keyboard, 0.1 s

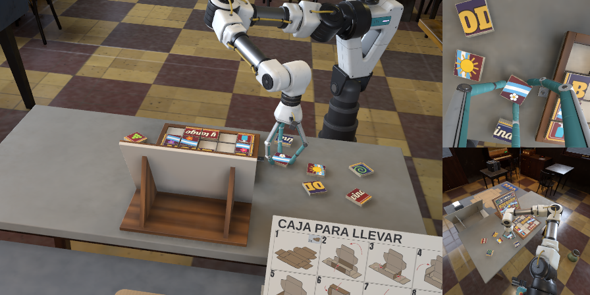R 250 925 1389, -1 100 0, -89 -1 45, 56, tips 0 -32 198, 31 17 199, -32 17 199. Base. Camera 936, 3 54 84, 100 -6 0

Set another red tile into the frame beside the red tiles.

> r7 x15
